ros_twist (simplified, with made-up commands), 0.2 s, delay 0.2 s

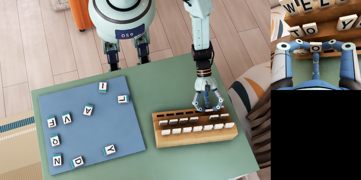R 574 220 47, 82 -5 -56, -43 -70 -57, 30, tips 0 -26 133, 22 13 133, -15 9 130. Base. Camera 939 -200 1291, -39 10 -91, 26 97 0

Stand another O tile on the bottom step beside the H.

twist: {linear: {x: -0.005, y: 0.005, z: 0.001}, angular: {x: -0.02, y: -0.03, z: 0.02}}
gripper: {position: 0.014}
thumb: {thumb_x: 0.000, thumb_y: 0.000, thumb_z: 0.000}
index: {index_x: 0.000, index_y: 0.000, index_z: 0.000}
middle: {middle_x: 0.000, middle_y: 0.000, middle_z: 0.000}
cmd_vel: {linear: {x: 0.000, y: 0.000}, angular: {z: 0.00}}
